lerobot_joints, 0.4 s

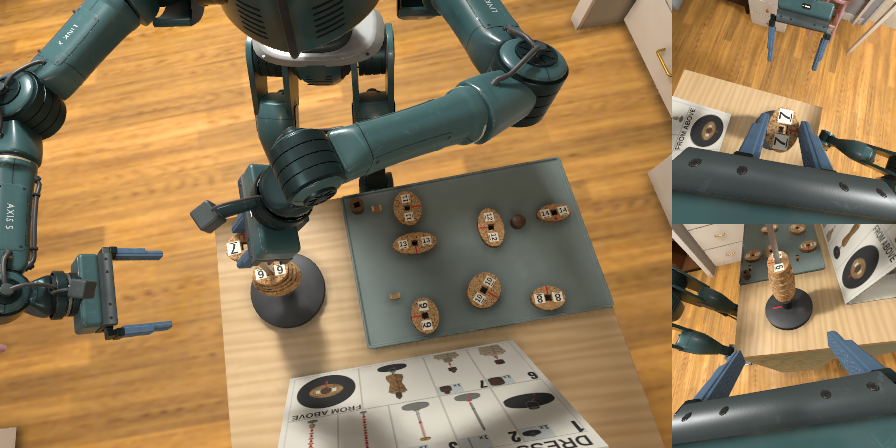R joints 87 37 -86 50 -48 93 -93, 563 -209 185, -21 67 -71, 96 30 0, 110. L joints 102 21 -80 79 -73 74 -14, 524 -30 324, 13 -53 -84, -97 -25 0, 40. Torso joints 370. Base. Camera 694 152 900, -33 -10 -94, -4 100 -9
{"right_j1.pos": 87.2, "right_j2.pos": 36.5, "right_j3.pos": -86.4, "right_j4.pos": 49.8, "right_j5.pos": -48.3, "right_j6.pos": 93.1, "right_j7.pos": -92.6, "right_grip.pos": 100, "left_j1.pos": 102.5, "left_j2.pos": 20.9, "left_j3.pos": -80.1, "left_j4.pos": 79.5, "left_j5.pos": -72.6, "left_j6.pos": 74.2, "left_j7.pos": -14.4, "left_grip.pos": 36, "t1.pos": 369.8, "forward.pos": 0.0, "left.pos": 0.0, "turn_left.pos": 0.0}

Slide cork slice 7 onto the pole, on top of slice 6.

{"right_j1.pos": 87.1, "right_j2.pos": 36.5, "right_j3.pos": -86.4, "right_j4.pos": 49.8, "right_j5.pos": -48.3, "right_j6.pos": 93.0, "right_j7.pos": -92.7, "right_grip.pos": 100, "left_j1.pos": 100.7, "left_j2.pos": 22.0, "left_j3.pos": -82.4, "left_j4.pos": 82.0, "left_j5.pos": -73.5, "left_j6.pos": 70.9, "left_j7.pos": -14.3, "left_grip.pos": 31, "t1.pos": 370.6, "forward.pos": 0.0, "left.pos": 0.1, "turn_left.pos": 0.0}
